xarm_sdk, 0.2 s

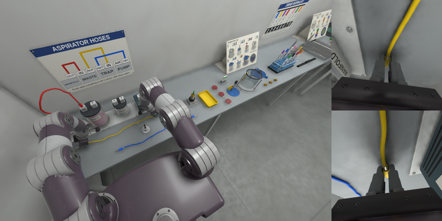R 524 -225 25, 7 -40 -91, 100 3 6, 14. L 522 330 25, 4 41 -91, -100 0 -5, 14. Base. Camera 10 -32 864, 50 -25 -83, -45 -89 0
right.set_servo_cartesian([524.4, -224.7, 24.5, 176.3, 23.9, 90.4])
right.set_gripper_position(129)
left.set_servo_cartesian([522.4, 329.7, 25.2, -177.0, 24.1, -88.9])
left.set_gripper_position(129)
base.move(0.0, 0.0, 0.0)

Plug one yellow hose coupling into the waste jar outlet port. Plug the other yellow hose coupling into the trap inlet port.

right.set_servo_cartesian([519.6, -224.0, 57.5, 175.8, 22.2, 88.4])
right.set_gripper_position(0)
left.set_servo_cartesian([519.5, 329.2, 56.9, -176.1, 21.8, -86.9])
left.set_gripper_position(0)
